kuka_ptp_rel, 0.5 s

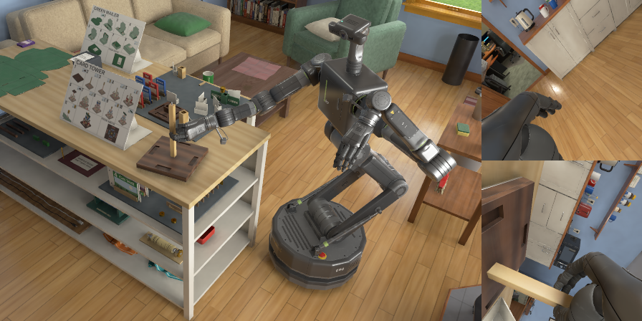R joints 65 0 -45 57 -17 -47 -22, 777 -62 144, 75 -59 -30, 62 78 2, 17, tips 8 29 124, 22 61 125, 6 61 125, -10 43 56, -22 42 51. L joints 112 101 -58 135 88 -108 57, 277 429 293, 0 0 -100, -86 -50 0, 96, tips 15 12 123, 21 -106 124, 4 -106 125, -13 -107 122, -28 -104 102. Torso joints 233. Base. Camera 1064 1453 1183, -29 -74 -60, -95 31 7

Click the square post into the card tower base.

R: PTP_REL {A1 0.15, A2 0.10, A3 0.12, A4 0.31, A5 0.39, A6 -0.28, A7 -0.41}
R: GRIP(33.0)
R: SET_thumb({thumb_x 5.1, thumb_y -9.1, thumb_z 0.5})
R: SET_index({index_x 0.7, index_y 7.6, index_z 0.1})
R: SET_middle({middle_x 0.4, middle_y 8.9, middle_z 0.2})
R: SET_ring({ring_x 0.1, ring_y -2.8, ring_z 4.9})
R: SET_little({little_x -0.4, little_y -1.6, little_z 2.9})
L: PTP_REL {A1 -0.04, A2 0.00, A3 -0.06, A4 0.03, A5 -0.04, A6 0.05, A7 0.03}
